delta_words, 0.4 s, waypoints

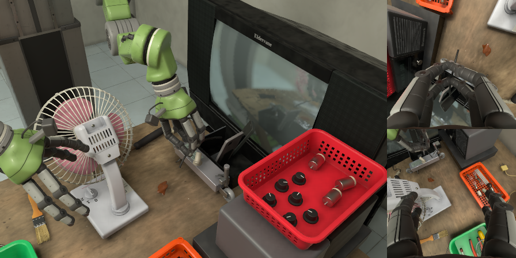R -209 486 423, 58 79 19, 22 8 -97, 126, tips 18 -74 147, 18 74 147, -18 74 147, -18 -74 147. L 5 549 593, 33 93 -18, -77 38 51, 0, tips 18 0 145, 18 -8 149, -18 -7 148, -18 3 146. Camera 1477, 2 64 77, 100 -2 0

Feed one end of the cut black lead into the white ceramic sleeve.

R right 0 tipaway 0 L right 21 down 1 away 95 tipaway 3 ccw 13t500474483i500544467m500543467r500462471
